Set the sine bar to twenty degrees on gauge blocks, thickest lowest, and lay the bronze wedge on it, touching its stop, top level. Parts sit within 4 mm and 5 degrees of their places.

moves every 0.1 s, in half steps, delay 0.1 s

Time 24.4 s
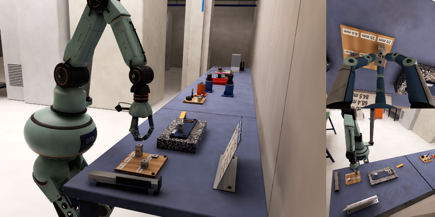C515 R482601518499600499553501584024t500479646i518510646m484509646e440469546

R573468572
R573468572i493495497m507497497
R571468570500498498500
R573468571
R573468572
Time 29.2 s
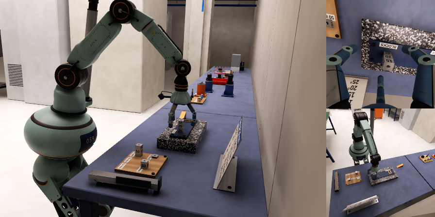C515 R522597554498600499560502580107t500436647i552530647m447530647e457477561

R469508451500516500500t500508500i490494500m510494500
R468508448498516500500t500508500i490494496m510494497
R466508448498516500500t500509500i490494492m510494493
R468508448500516500500t500509500i488493487m510494489
R468508450500516500500t500510499i489494490m511494489
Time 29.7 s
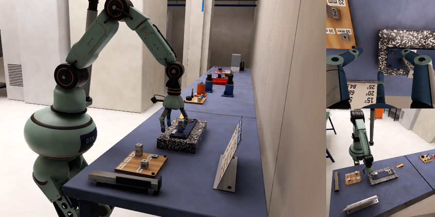C515 R513599540499600498571502571074t500447647i535521643m463521644e454475555

R468508448500516500500t500512493i490494494m510494493
R466508448500514500500t500512489i497498498m504498496
R466508448500514500500t500512488i497498499m502499499
R468508450500516500500t500510492m503498499
R469508451498516500500t500508496
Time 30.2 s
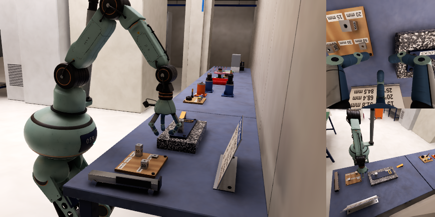C515 R504602527499600500580501560044t500466636i524514633m475514633e450474549

R473512455498514500500t500500503i497498499m503499499
R477520464500510500500t500497503i494497498m505497498
R483528474500508500500t500499499i500500501m501500500
R488532481500506500500t500505497i502501501m499500501
R493534486500504500500
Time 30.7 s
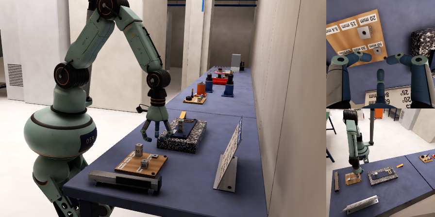C515 R497606516499600500587501550035t500470635i519511632m480512631e450476544

R495536493t500503499
R498536498
R498536500
R500528498
R500520500
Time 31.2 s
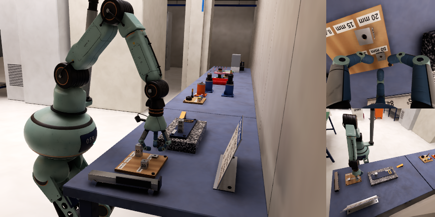C515 R496616514499600500587501549035t500475632i522513633m478512633e455481540

R500510500
hold
R500500500
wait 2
R500512500500502500500
R502524498
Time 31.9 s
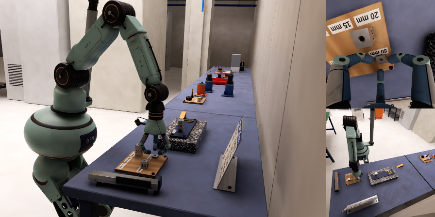C515 R496619514500600500587501548035t500475632i522513633m478512633e456483539

R502526498
R500520500
hold
hold
R500500498
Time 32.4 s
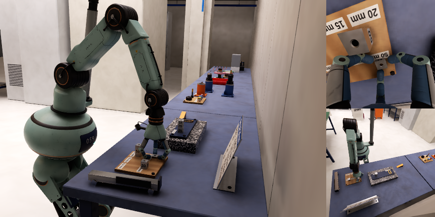C515 R496624514499600500588501548035t500475632i522513633m478512633e459486538

Rt500505500i495497500m505498500
R500500500
Rm505498500
Rt500503500i495497500m504497500
Rt500499500i498499499m502499499
Rt500501498i495497497m504497497
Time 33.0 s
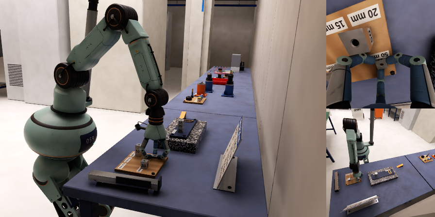C515 R496624514500600500588501548026t500479633i518510634m482510633e459486538

Rt500503498i494497496m505497496
Rt500504498
Rt500505498i495497497m505497497
Ri495496497
Rt500503499i496497498m504498499
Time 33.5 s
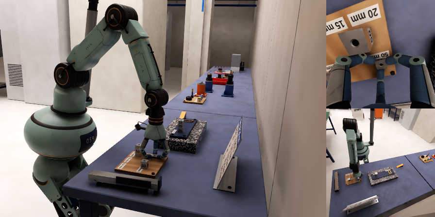C515 R496624514500600500588501548024t500479632i517510633m483510632e459486538

hold
hold
R502486500
R503470505
R510452519
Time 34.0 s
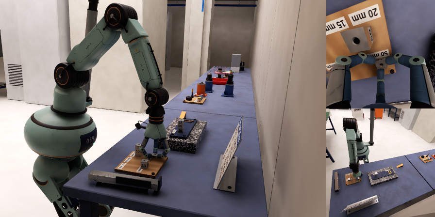C515 R496622514500600500588501548025t500479632i517510633m483510633e458485538

R521440535
R534436554
R543442566
R546444573
R546444573
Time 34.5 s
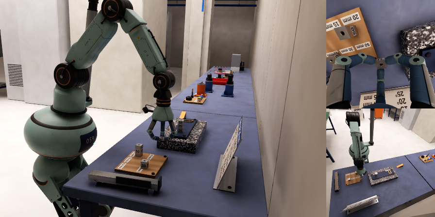C515 R504606527500600499588501548025t500479632i517510633m483510633e453477547

R546444573i496496497m504497497
R548444573t500504498i495496497m505496497
R548444573502498500500
R546446573i495496497m505496497
R541454568
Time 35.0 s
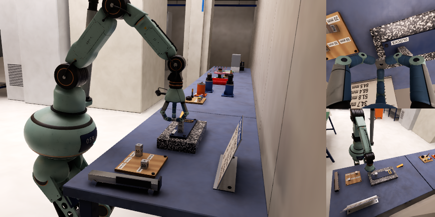C515 R517591546499600499588501548024t500479632i518510633m483510633e451473558

R538468561i496496497m504497497
R529498545t500503499m503497498
R519526528i497497498
R510536512
R503530505t500503498
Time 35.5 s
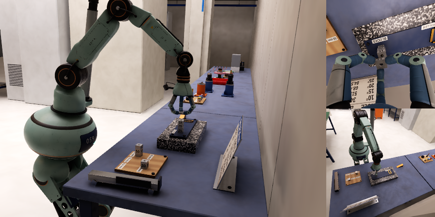C515 R525589559499600499588501548025t500478633i518509633m483509633e454475563

R500518502
hold
hold
hold
R498506498502498502500
R498512498
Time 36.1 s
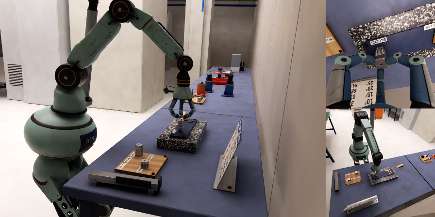C515 R525593559499600500587501549025t500478632i518509633m483509633e457477563

R500514500
R500512500502500500500
R498510500
R500508500
R500506500
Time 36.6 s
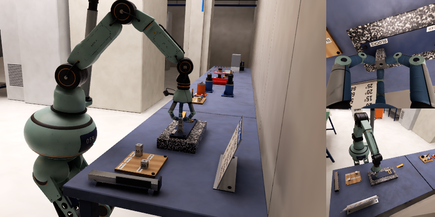C515 R525596559498600501587501549025t500478632i518509633m483509633e458478562

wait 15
Rt500504498m502497498
hold
hold
Rt500500502i500499502m498499503
Rt500486511i514508512m485508513
Rt500462517i535521517m464521517
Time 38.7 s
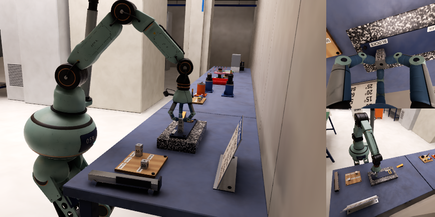C515 R525596559498600501587501549026t500477634i519510634m482509633e459479562

Rt500448512i546528511m453528512
Ri539524501m461524501
Rt500480498
Rt500489497
hold
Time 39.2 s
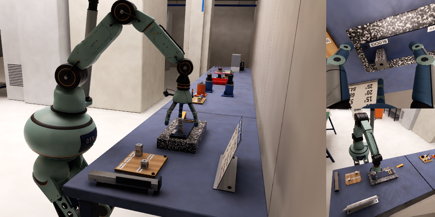C515 R525596559498600501587501549141t500424648i569540647m431540647e459479562

hold
Ri501500500
Rt500502500i498498500m502499500
R500490500t500514500i489493500m511494500
R500474500i489494500m511494500
R498454498t500511500i490495500m510494500
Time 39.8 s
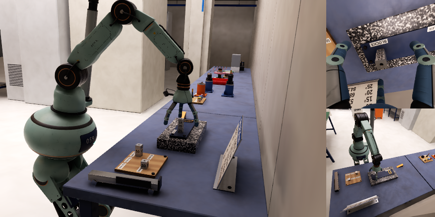C515 R525596559498600501587501549138t500423647i567538647m434538647e458478562

R495438493500504500500t500506500i490495500m510494500
R490444481500512500500t500504500i490494500m510494500
R483464466502522500500t500504500i490494500m510494500
R476490448502532500500t500506500i490494500m510494500
R469508434504542501500t500508500i490494500m510494500
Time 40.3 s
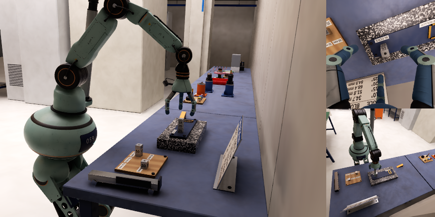C515 R523583555499600502591500541104t500436647i550529647m450529647e451473561

R461516422504550501500t500509500i490494500m509495500
R455518411504556503500t500509500i496497500m504498500
R454518407504558503500t500509500i496498500m504498500
R454518407504558503500t500509500i498499500m502499500
R454520407504558503500t500499500i496498500m504498500
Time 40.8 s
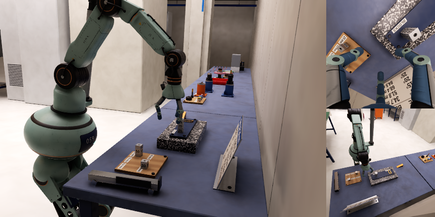C515 R512587533500600506600501495079t500449647i540523647m460523647e447471553

R454520407505560503500t500503500i492496499m508495499
R452520406505560505500t500501500i499499500m501499500
R452518406505558505500t500507499i497498499m503498499
R454518407505558505500t500503500i504502500m496502500
R454520407505558507500
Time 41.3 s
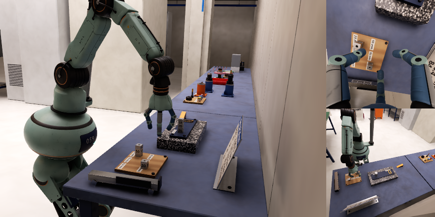C515 R499592508501599512582506443067t500455647i534520646m466520646e445473541

R455520405505558507500
R454520407505558507500
R454520409505558507500
R454518409504558509500
R454518407504556509500
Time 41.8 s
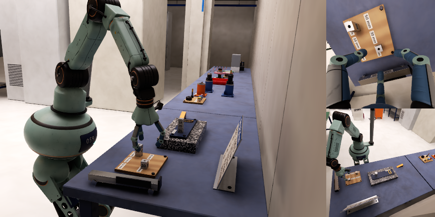C515 R486597483503599516539514409071t500456647i537522646m463521646e443480526

R454518407506556509500
R460518418507550508500
R466516429505544507500
R474522448503534507500
R483532464501522504500
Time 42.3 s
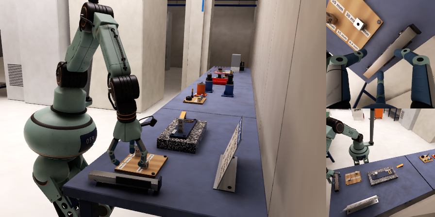C515 R475602460504598521491521403071t500456647i538522646m463521646e440490511

R490538480500512502500
R496536491
R498524498500502500500
hold
hold
